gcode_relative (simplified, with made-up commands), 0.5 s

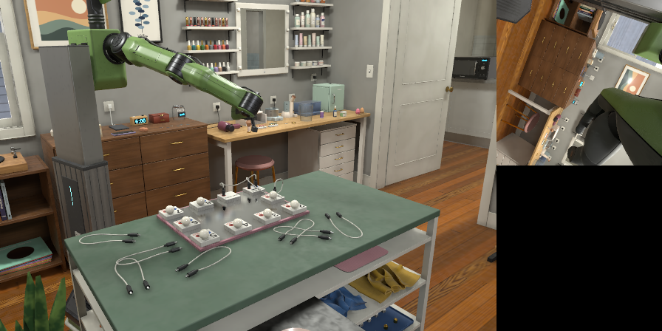R 285 -622 1143, 95 16 -27, -20 98 -10, 11, tips 15 28 124, 16 66 125, 7 44 74, -10 40 66. Base. Camera -920 -1585 1415, 74 60 -29, 63 -78 -2

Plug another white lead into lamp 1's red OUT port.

G91 G1 X0.0 Y0.0 Z0.0 A0.0 B0.0 C0.0 S11.7
M100 (base) -27.3 0.0 -0.1
